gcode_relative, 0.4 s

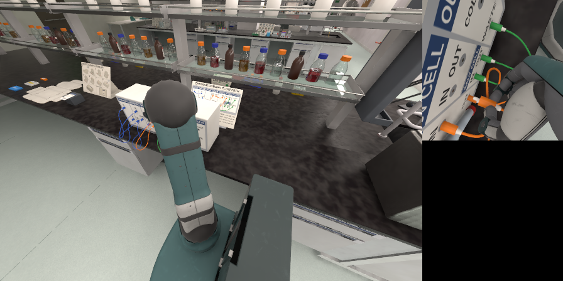R 429 -397 993, 77 -45 -46, -50 3 -87, 0, tips 17 35 106, 19 56 108, 6 45 63. Base. Head -66 46. Camera -27 99 1559, 29 -64 -72, -91 -41 0

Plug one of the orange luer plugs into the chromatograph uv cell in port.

G91 G1 X0.2 Y-13.4 Z0.5 A0.5 B1.3 C0.0 S0.5
